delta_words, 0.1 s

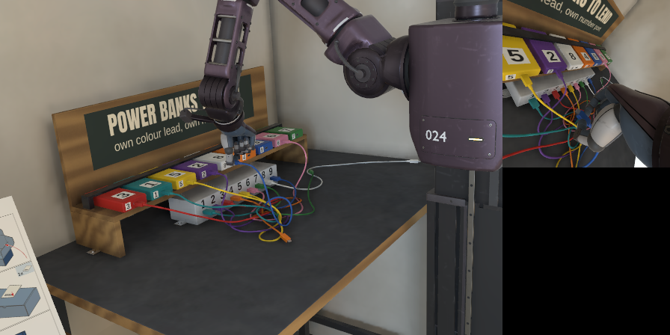R -62 330 1140, 0 100 0, 28 0 96, 3, tips 17 27 91, 16 47 92, 6 38 52, -8 36 47, -18 35 42. Base. Camera 1322, -2 29 96, 100 9 0

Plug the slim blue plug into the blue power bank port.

R right 1 up 1 away 1 close 3t501510495i501491495m500500500r500500500l500500500 B483519441
